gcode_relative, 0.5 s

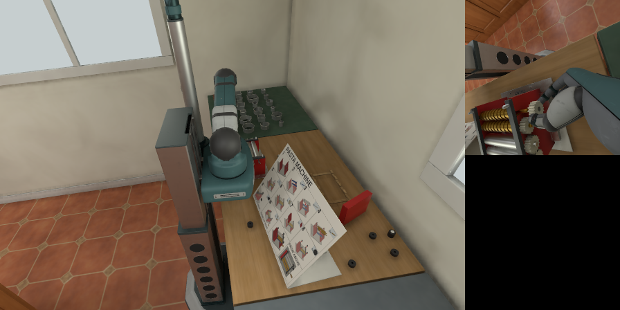R 89 398 92, 33 -92 -18, -50 -1 -86, 13, tips 16 27 124, 16 64 125, 7 45 63. Base. Camera 89 -711 865, -1 78 -62, 100 -5 -8

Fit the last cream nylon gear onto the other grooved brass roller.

G91 G1 X0.7 Y-9.6 Z1.4 A-1.1 B2.6 C2.2 S0.0
